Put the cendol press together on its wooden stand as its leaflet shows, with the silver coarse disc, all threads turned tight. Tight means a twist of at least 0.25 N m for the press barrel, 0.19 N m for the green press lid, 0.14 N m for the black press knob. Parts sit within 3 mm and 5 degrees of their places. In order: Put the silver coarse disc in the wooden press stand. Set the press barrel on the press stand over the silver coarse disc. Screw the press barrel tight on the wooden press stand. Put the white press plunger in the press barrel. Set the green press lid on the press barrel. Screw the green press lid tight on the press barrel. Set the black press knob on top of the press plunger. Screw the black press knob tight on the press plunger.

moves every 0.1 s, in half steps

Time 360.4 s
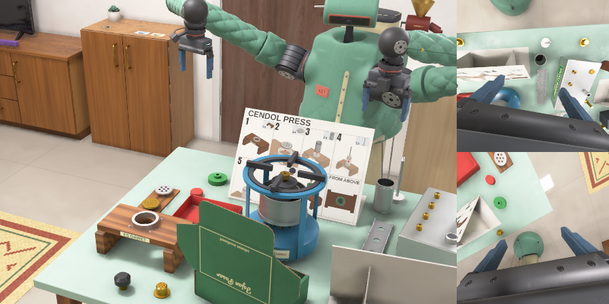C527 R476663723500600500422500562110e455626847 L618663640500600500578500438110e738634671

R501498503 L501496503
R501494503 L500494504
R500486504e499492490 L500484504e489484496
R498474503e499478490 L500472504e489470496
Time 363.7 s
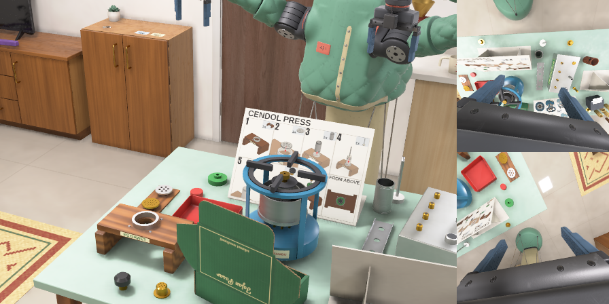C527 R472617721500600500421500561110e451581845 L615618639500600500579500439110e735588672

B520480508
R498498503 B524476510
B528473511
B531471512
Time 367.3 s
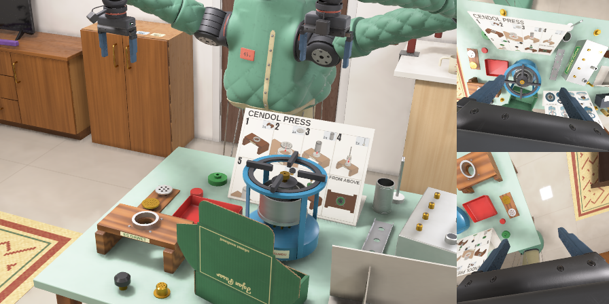C527 R419634676500600501412499547099e370585793 L567618622500600500588500452110e680589674

R541602478498498499495e499530448
R543606479e502530443
R543604479498498499496e502536438
R544606477e505538433
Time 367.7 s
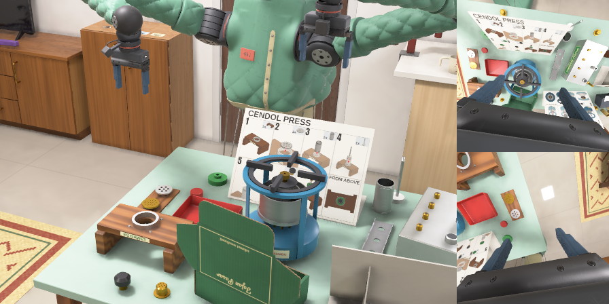C527 R430661670500600500411500546090e370591783 L567618622500600500588500452110e680588674

R544608477500498500495e509536431
R544608477e510540429
R544608477498498499496e511546427
R542604476e515544428
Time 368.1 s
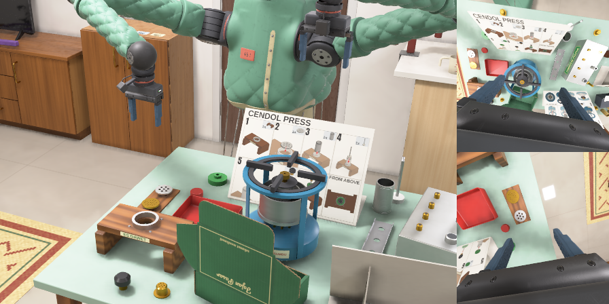C527 R440685664500600500410500545081e372599769 L567618622500600500588500452110e680588674

R541604478498498499496e518548427
R541606478e519554425
R538604479e520558428
R531602484e520556435
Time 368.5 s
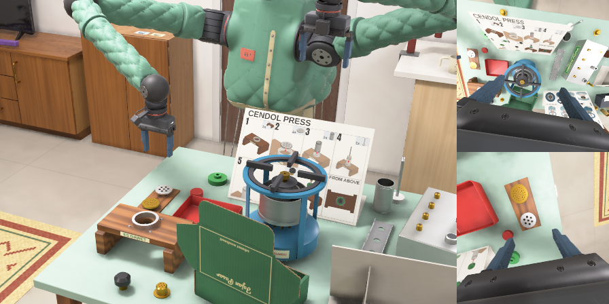C527 R449709659500600500410500544077e376608755 L567618622500600500588500452110e680588674

R522598490e516558446
R515582495e511554458
R504564500498498499497e509542470
R501546503
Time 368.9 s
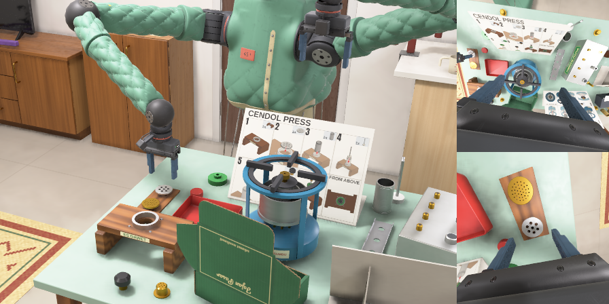C527 R451727657500600500410500543074e378618747 L567618622500600500588500452110e680588674

R501528503
R501518503
R499512502
hold
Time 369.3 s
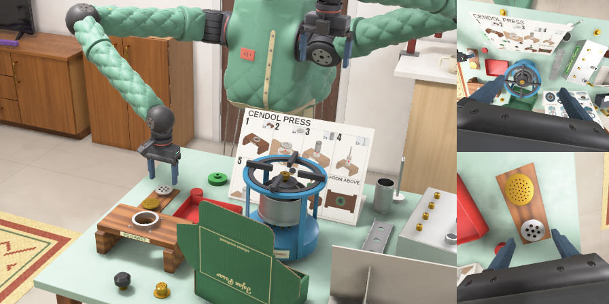C527 R452731657500600500410500543074e379621746 L567618622500600500588500452110e680588674

R498500503
hold
hold
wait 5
R500494504
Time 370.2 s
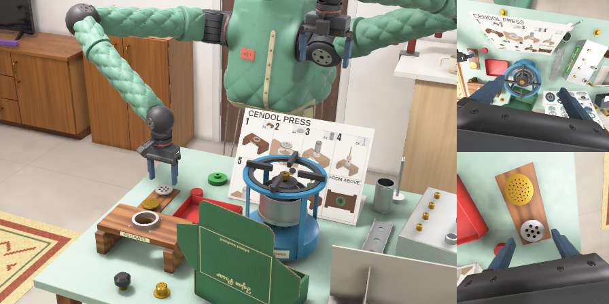C527 R451732657500600500410500543074e378621746 L567618622500600500588500452110e680588674

hold
hold
hold
R499500502
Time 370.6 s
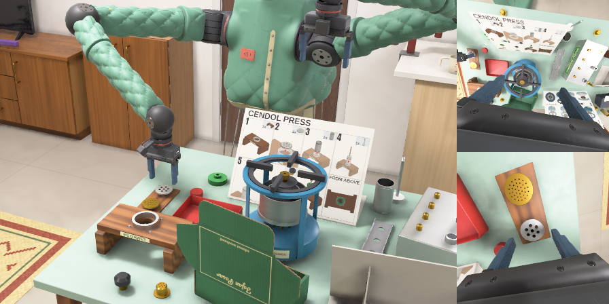C527 R451731658500600500410500543074e378621746 L567618622500600500588500452110e680588674

R499504502
R501514503
R501524503
R501530503
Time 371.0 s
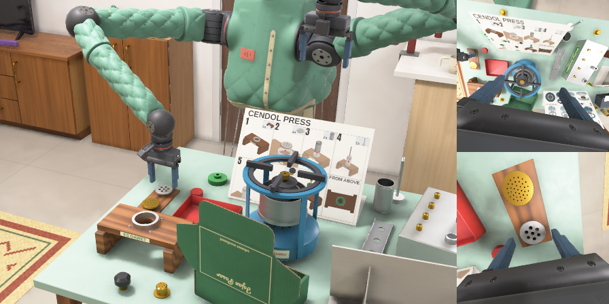C527 R452735657500600500410501543074e379623745 L567618622500600500588500452110e680588674

R499528502
R498516503
R499506502
hold
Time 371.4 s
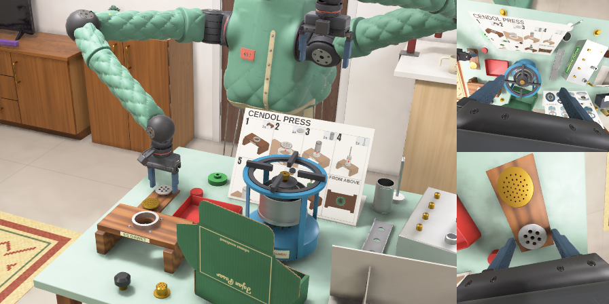C527 R452739657501600500410500543074e379626744 L567618622500600500588500452110e680588674

hold
hold
R500498504500500500460
R500498504500500500460
R499496502500500500460
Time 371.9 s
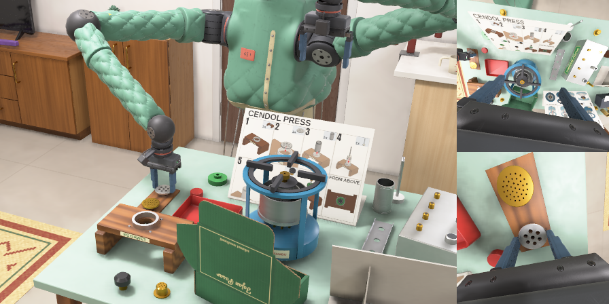C527 R452739658500600500410500543055e379626744 L567618622500600500588500452110e680588674

R499496502499500502490
R499498502499500502490
R501498503500500500490
hold
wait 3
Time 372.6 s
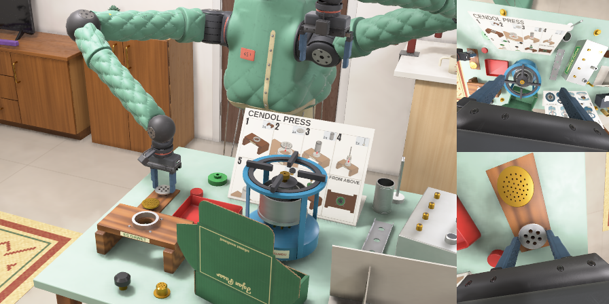C527 R452739657500600500410500543055e379626744 L567618622500600500588500452110e680588674

R499492502
R499486502
R498466503e503488499
R499442502e502474504
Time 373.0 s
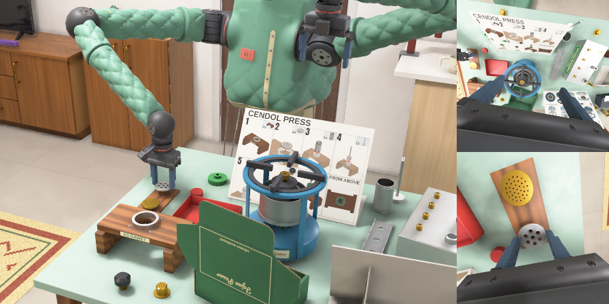C527 R451734657500600500410500543055e379624745 L567618622500600500588500452110e680588674

R499418497e503466507
R501404491e506460506
R499410471e515468490
R495430446e524484472
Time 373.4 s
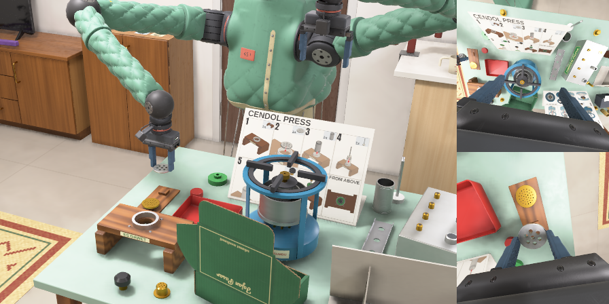C527 R451716652500600500410500543055e380614747 L567618622500600500588500452110e680588674

R493456419e534504451
R492474397500498500500e547514433
R491484387e554522425
R492484385e558528423
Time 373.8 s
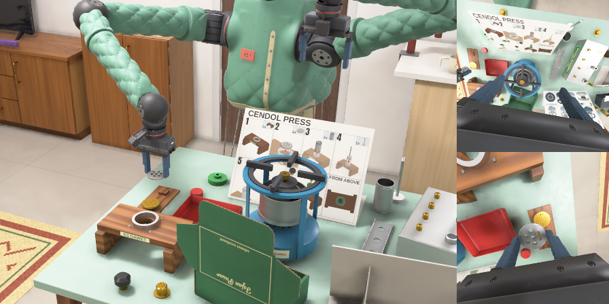C527 R450710629500600501409500542055e388614736 L567618622500600500588500452110e680589674

R491484383497498501500e565532418
R490486384
R490486384497498501500
R490488384
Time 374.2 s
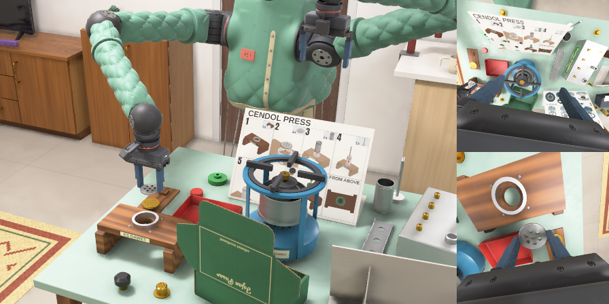C527 R448708603500600501409500541055e402620720 L567618622500600500588500452110e680588674

R491492394
R494494413499498502500
R495502441
R496506467
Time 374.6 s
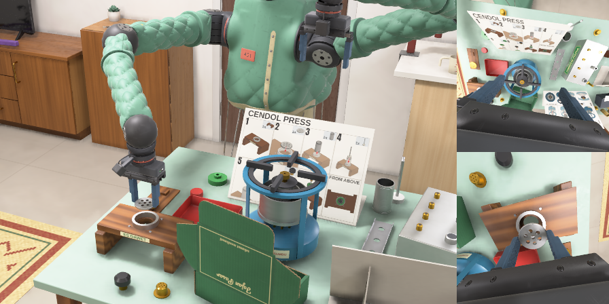C527 R447708585500600501408500540055e416628708 L567618622500600500588500452110e680588674

R495512490497500501500
R498512499
R499510502
R501508503
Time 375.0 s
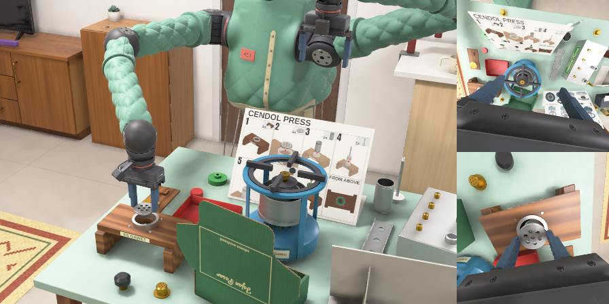C527 R447711584500600500408500540055e418630706 L567618622500600500588500452110e680588674

hold
R500500504
hold
hold
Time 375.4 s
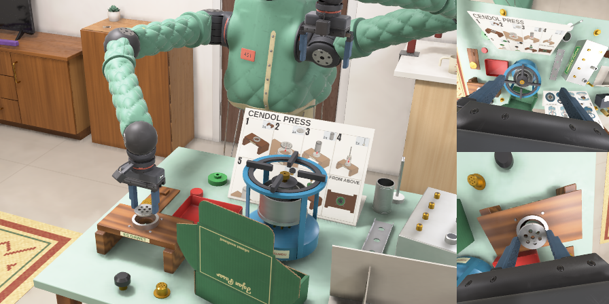C527 R447712584500600500408500540055e418631706 L567618622500600500588500452110e680588674

hold
hold
hold
R499498502e524514484
R499502502
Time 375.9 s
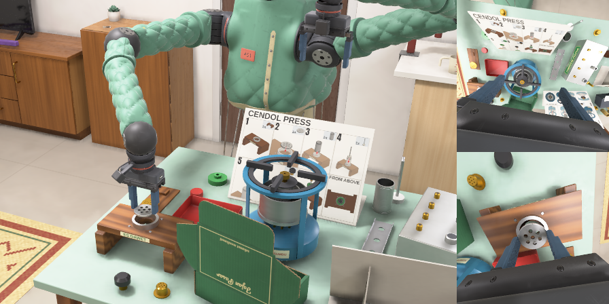C527 R447712584500600500408500540055e418630706 L567618622500600500588500452110e680588674

R501510503
R500518504
R498518503
R499514502
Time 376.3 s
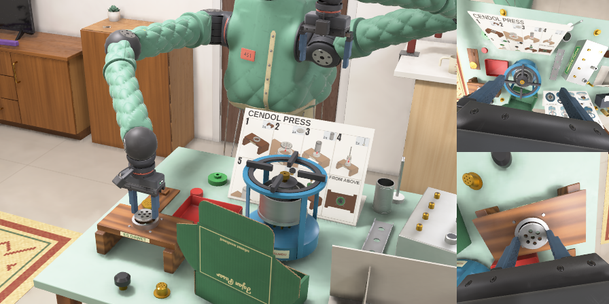C527 R447716584500600500408500540055e418632706 L567618622500600500588500452110e680588674

R501510503
R501504503
R498500503
hold
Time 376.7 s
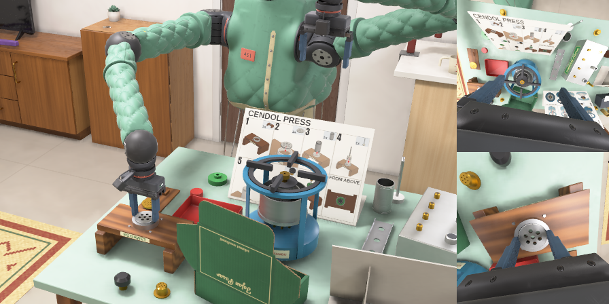C527 R447718584500600500408500540055e419633705 L567618622500600500588500452110e680588674

hold
hold
R501496503500500500514
hold
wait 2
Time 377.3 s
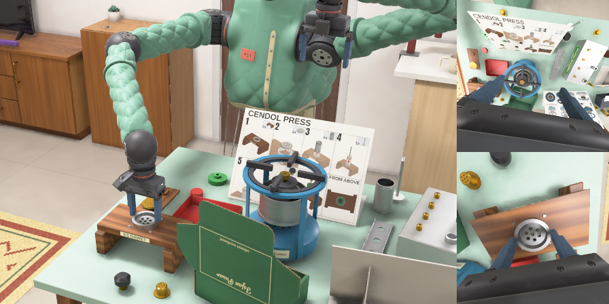C527 R447718584500600500408500540069e419634705 L567618622500600500588500452110e680588674

hold
hold
R498494503 L501500505500502500500
R499486506 L506504506500504500497e499520486
R498470511 L521516508497512501500
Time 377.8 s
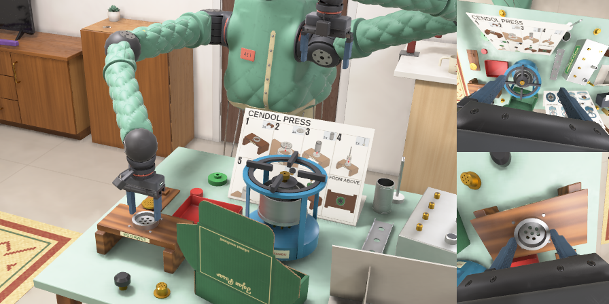C527 R447716584500600500408500540069e418633706 L568619622500600500586500450107e681590674

R497454521 L539532512496520502496e531562495
R495446548 L560548520496530502500
R491446574500498500500 L574562524496538502495
R484452600e435456559 L582568526495544504500
